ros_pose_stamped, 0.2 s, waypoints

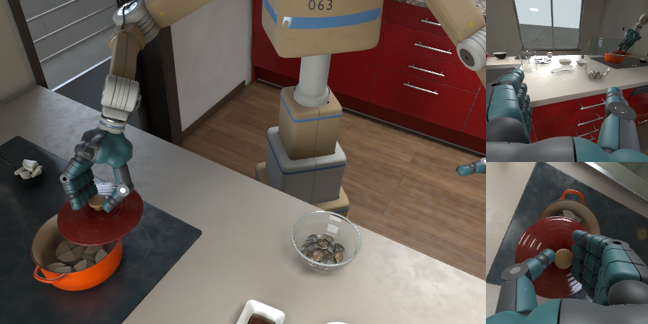R 473 -728 173, 31 -39 -87, -44 -87 23, 33, tips 0 -38 180, 43 21 184, 14 21 184, -14 21 184, -43 21 184. L 638 278 141, 45 -89 -7, -89 -45 5, 156, tips 0 97 180, 43 -93 183, 14 -93 183, -14 -93 183, -43 -93 183. Camera 1299 -544 971, -73 16 -67, 22 98 0
right_pose: {position: {x: 0.4727, y: -0.7281, z: 0.1727}, orientation: {x: 0.946, y: -0.199, z: 0.196, w: 0.163}}
right_gripper: {position: 0.0328}
right_thumb: {thumb_x: 0.0000, thumb_y: -0.0378, thumb_z: 0.1800}
right_index: {index_x: 0.0427, index_y: 0.0207, index_z: 0.1838}
right_middle: {middle_x: 0.0142, middle_y: 0.0207, middle_z: 0.1838}
right_ring: {ring_x: -0.0142, ring_y: 0.0208, ring_z: 0.1839}
right_little: {little_x: -0.0427, little_y: 0.0207, little_z: 0.1838}
left_pose: {position: {x: 0.6381, y: 0.2785, z: 0.1406}, orientation: {x: 0.633, y: -0.369, z: 0.570, w: 0.372}}
left_gripper: {position: 0.1564}
left_thumb: {thumb_x: 0.0000, thumb_y: 0.0966, thumb_z: 0.1802}
left_index: {index_x: 0.0427, index_y: -0.0934, index_z: 0.1834}
left_middle: {middle_x: 0.0142, middle_y: -0.0934, middle_z: 0.1834}
left_ring: {ring_x: -0.0142, ring_y: -0.0934, ring_z: 0.1834}
left_little: {little_x: -0.0427, little_y: -0.0934, little_z: 0.1834}

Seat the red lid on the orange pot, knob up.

right_pose: {position: {x: 0.4737, y: -0.7300, z: 0.1751}, orientation: {x: 0.946, y: -0.199, z: 0.196, w: 0.163}}
right_gripper: {position: 0.0181}
right_thumb: {thumb_x: 0.0000, thumb_y: -0.0181, thumb_z: 0.1745}
right_index: {index_x: 0.0427, index_y: 0.0123, index_z: 0.1804}
right_middle: {middle_x: 0.0142, middle_y: 0.0123, middle_z: 0.1804}
right_ring: {ring_x: -0.0142, ring_y: 0.0124, ring_z: 0.1804}
right_little: {little_x: -0.0427, little_y: 0.0123, little_z: 0.1804}
left_pose: {position: {x: 0.6381, y: 0.2784, z: 0.1408}, orientation: {x: 0.632, y: -0.369, z: 0.571, w: 0.372}}
